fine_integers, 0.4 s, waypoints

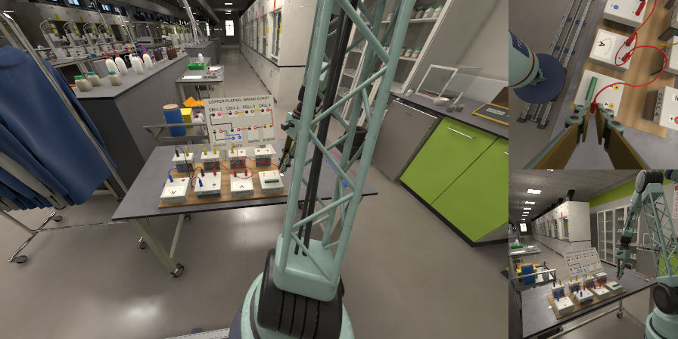R 306 -458 144, 15 19 -97, 80 -60 1, 12. Base. Camera 31 142 645, 46 -62 -63, -80 -60 0
30560,-45806,14399,-27010,-13536,-3307,1242,0,0,0

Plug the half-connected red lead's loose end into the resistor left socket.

36806,-44995,15338,-24896,-10534,-9463,0,7,21,-1
